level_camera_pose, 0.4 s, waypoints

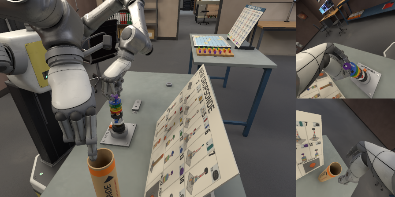R -119 253 267, 1 100 0, 32 0 -95, 48, tips 11 7 134, 16 95 135, 7 47 80, -11 43 71. L -140 357 618, 1 100 0, 65 -1 76, 19, tips 16 -32 133, 26 -68 135, 6 -68 135, -11 -43 68. Base. Camera 566, -1 52 86, 100 1 0
R470563317501600500532500405048t500500500i500500500m500500500r500500500 L465589405501600500565499576019t500500500i500500500m500500500r500500500 B500500500

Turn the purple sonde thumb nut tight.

R470563317500600500532500405048m499500500 L465589404501600500600499494003t502475491i498514495m500511495r500499495
